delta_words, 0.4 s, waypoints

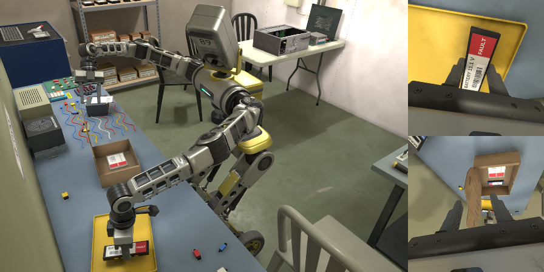R -462 575 1114, 7 82 -57, 89 21 41, 53. L -220 776 554, -5 100 -1, 16 0 -99, 43. Base. Camera 815, 1 56 83, 100 -1 0

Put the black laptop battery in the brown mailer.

R right 0 tipaway 0 L left 8 up 52 away 75 cw 12 close 10 B500500500
